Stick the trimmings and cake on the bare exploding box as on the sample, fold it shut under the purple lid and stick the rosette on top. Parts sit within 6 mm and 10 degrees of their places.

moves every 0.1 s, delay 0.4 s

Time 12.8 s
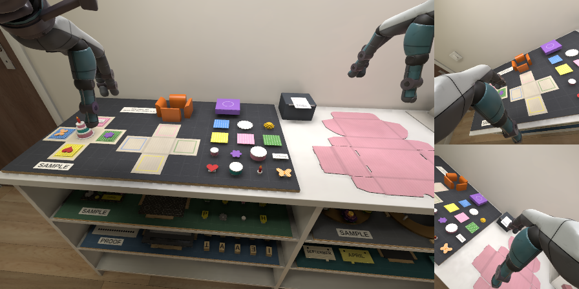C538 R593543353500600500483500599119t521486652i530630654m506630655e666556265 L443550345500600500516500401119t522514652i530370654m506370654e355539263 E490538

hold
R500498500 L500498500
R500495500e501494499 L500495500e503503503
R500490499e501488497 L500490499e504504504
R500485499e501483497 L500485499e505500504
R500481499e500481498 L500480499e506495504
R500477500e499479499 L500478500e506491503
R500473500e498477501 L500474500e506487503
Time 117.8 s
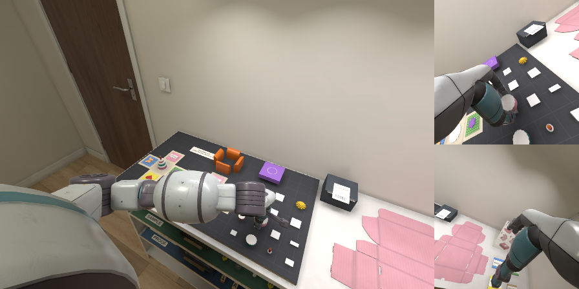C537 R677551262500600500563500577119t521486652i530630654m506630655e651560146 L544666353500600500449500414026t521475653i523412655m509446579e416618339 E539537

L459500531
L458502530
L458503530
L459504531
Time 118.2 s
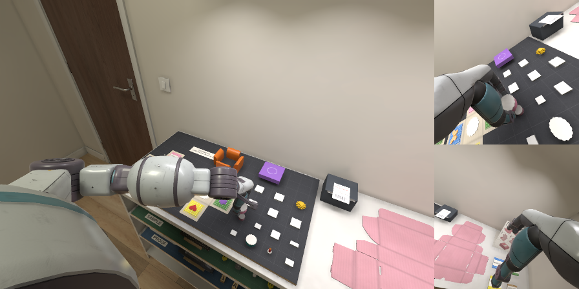C537 R677551262500600500563500577119t521486652i530630654m506630655e651560146 L526665365500600500449500414026t521475653i522412655m509444579e398603339 E539537

L461506529
L465508526
L471510521
L480511514
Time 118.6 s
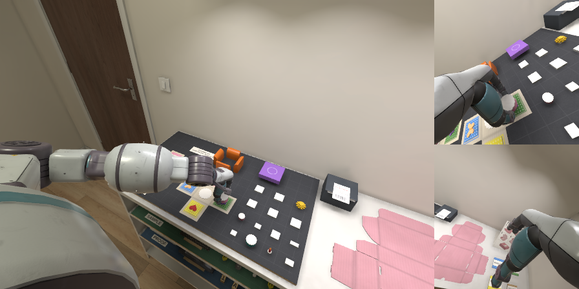C537 R677551262500600500563500577119t521486652i530630654m506630655e651560146 L509666378500600499449500414026t521475653i522412655m509444579e384588337 E539537

L488510508
L495506504
hold
hold
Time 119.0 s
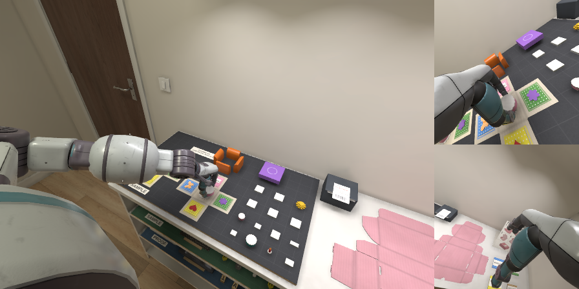C537 R677551262500600500563500577119t521486652i530630654m506630655e651560146 L495671389501600499449500414026t521475653i522412655m509444579e376575335 E539537

hold
L499503500501500500500
L498505500
L498506500
L499505500
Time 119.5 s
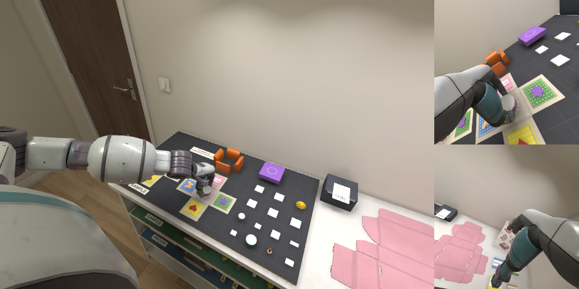C537 R677551262500600500563500577119t521486652i530630654m506630655e651560146 L493672390501600499449500414026t521475653i522412655m509444579e376575335 E539537

L500505500e502500502
L501505500
hold
L500503500
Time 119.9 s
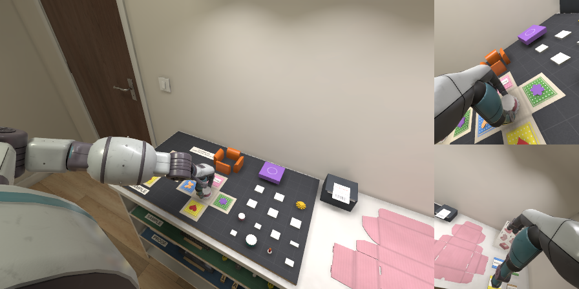C537 R677551262500600500563500577119t521486652i530630654m506630655e651560146 L493674390501600500449500414026t521475653i522412655m509444579e376576335 E539537

hold
hold
L500502500t501492499i501508499
L500501500t500497500i500503500
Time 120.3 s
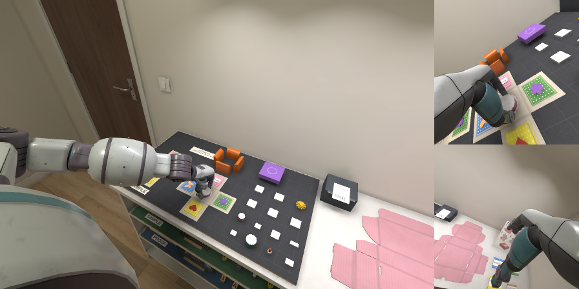C537 R677551261500600500563500577119t521486652i530630654m506630655e651560146 L493675390500600500449501414026t521475653i522412655m509444579e376576335 E539537

L500500500t500501500i500499500
L500499500
Lt500501500
L500499500t500501500i500499500
L500497500t500503500i499497500
L500495500t500507500i499492500m500501504
L501492500t500507500i499491500m500502508
L501491499t500504500i500494500m500502509
L506489493m500500508
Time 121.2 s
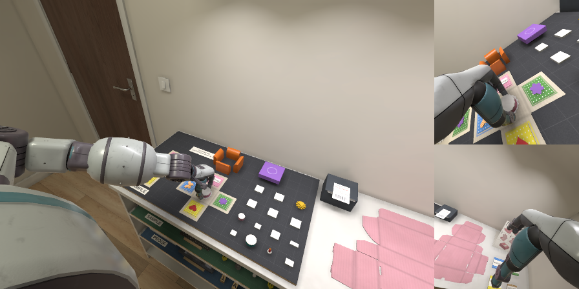C537 R677550261500600500563500577119t521486652i530630654m506630655e651560146 L492674390500600500449500414030t521477653i522410655m509444579e376575335 E539537

L511489485m500500506
L519491475
L525493467m500500502
L530495461
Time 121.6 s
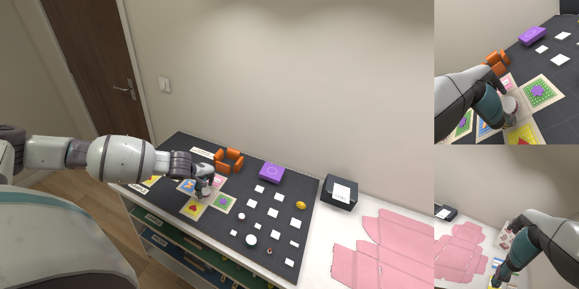C537 R677550261500600500563500577119t521486652i530630654m506630655e651560146 L493671390501600500449501414040t521484653i521401655m509446586e376573335 E539537

L532496460
L532497459
L532498459e521534502
L532499459
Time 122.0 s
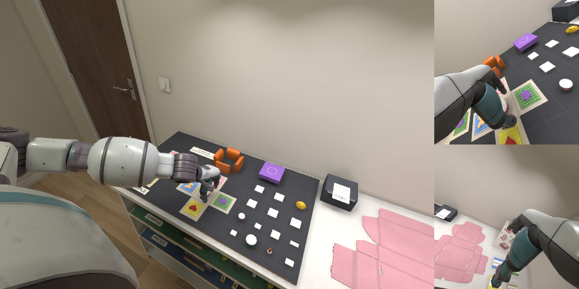C537 R677550261500600500563500577119t521486652i530630654m506630655e651560146 L500667380501600500449501414040t521484653i521401655m509446592e377577336 E539537

L532500459
L532502458
L531502460
L529502464e531536497
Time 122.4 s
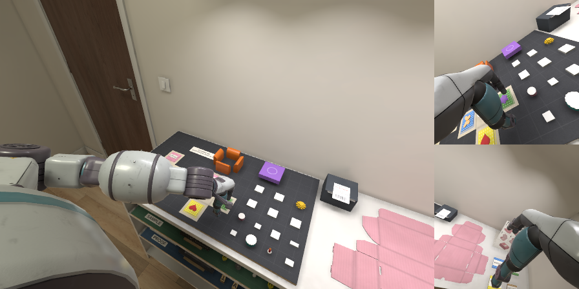C537 R677551261500600500563500577119t521486652i530630654m506630655e651560146 L515666361501600500449501414040t521484653i521401655m509446593e387594336 E539537

L525503468e529530497
L519504476e522523497
L512505483
L506503492
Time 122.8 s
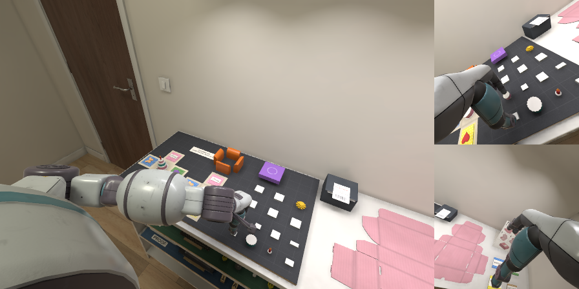C537 R677551262500600500563500577119t521486652i530630654m506630655e651560146 L526666346501600500449501414040t521484653i521401655m509446593e396608335 E539537

hold
hold
L499501500
hold
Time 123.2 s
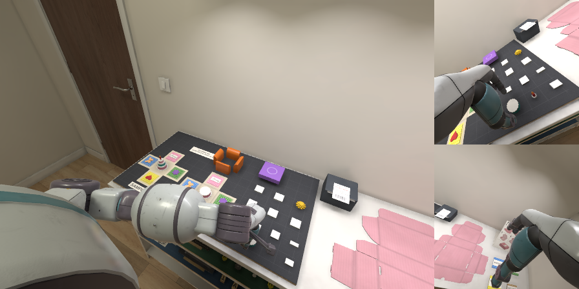C537 R677551261500600500563500577119t521486652i530630654m506630655e651560146 L534668335500600500449501414040t521484653i521401655m509446593e406618333 E539537

hold
L500505500t500496500i500504500
L500509501t500495500i500505500
L500511501t500495500i500505500
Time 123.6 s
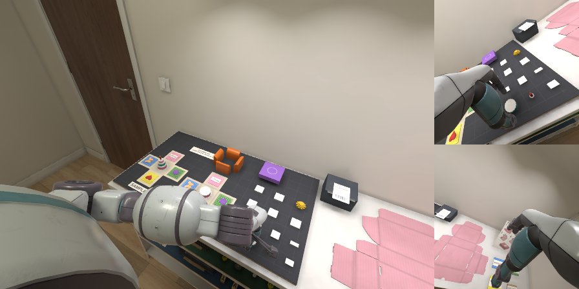C537 R677551261500600500563500577119t521486652i530630654m506630655e651560146 L535668334500600500449501414040t521484653i521401655m509446593e406619333 E539537

L500509501t500496500i500506500
L500508500t500496500i500506500
L500505500t500496500i501506500
L500503500t500496500i501506500
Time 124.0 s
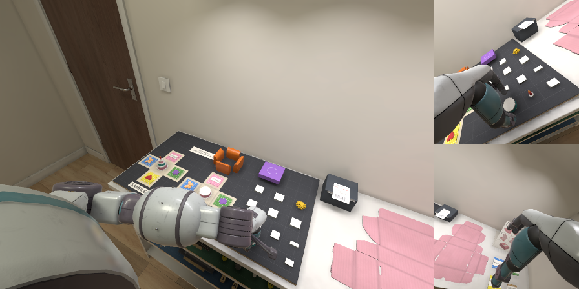C537 R677551261500600500563500577119t521486652i530630654m506630655e651560146 L535670334500600500449500414035t521480653i521405655m509446593e406619333 E539537

Lt500496500i501506500
Lt500496500i500506500
Lt500496500i500506500
Lt500495500i500501500
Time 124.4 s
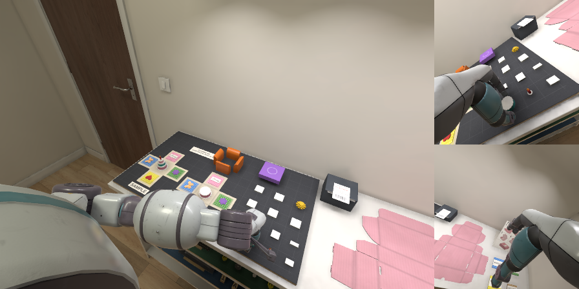C537 R677551261500600500563500577119t521486652i530630654m506630655e651560146 L535673335500600500449500414027t521476653i522412655m509446593e406620332 E539537

L500500500t500495500
Lt500499500
Lt500497499i501509498
L500499500t501492498i502513497m500500496
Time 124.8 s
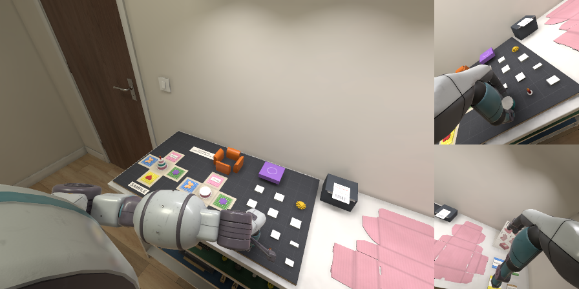C537 R677551261500600500563500577119t521486652i530630654m506630655e651560146 L535673335501600500449501414020t521471653i523416656m509446593e406620331 E539537

Lt501488497i502515496
L500498500i502513497m500500496
L500496500m500500496
L499493502m500500496
L497490505m500500496
